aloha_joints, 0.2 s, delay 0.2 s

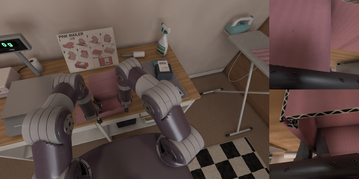R joints -21 50 36 90 28 -35 -11, 528 -81 864, 61 -5 -79, -3 100 -9, 15. L joints -12 49 44 91 12 -45 2, 509 130 848, 64 1 -77, -3 100 0, 7. Torso joints 812. Base. Camera 41 -20 1678, 52 -15 -84, -27 -96 0
[-0.213, 0.862, 0.761, 1.591, 0.215, -0.788, 0.033, 0.07, -0.366, 0.870, 0.637, 1.570, 0.488, -0.619, -0.190, 0.16, 0.812, 0.000, 0.000, 0.000]

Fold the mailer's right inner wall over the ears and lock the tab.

[-0.211, 0.872, 0.763, 1.583, 0.210, -0.793, 0.036, 0.01, -0.390, 0.931, 0.613, 1.538, 0.585, -0.637, -0.282, 0.13, 0.811, 0.000, 0.000, 0.000]
